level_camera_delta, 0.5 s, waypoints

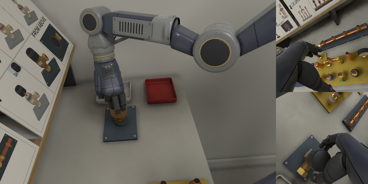R -92 466 527, -8 94 32, 24 33 -91, 68, tips 15 5 125, 25 88 125, 7 88 125, -10 41 59, -22 40 53. L 128 328 107, 0 100 0, 94 0 35, 96, tips 15 12 123, 21 -106 124, 4 -106 125, -13 -107 122, -28 -104 102. Base. Camera 591, -4 65 76, 100 6 0

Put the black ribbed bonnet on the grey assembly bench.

R498500500495632502499t500501500i499499500m500499500r500499506l500500504 L500500500500500500500 B500500500
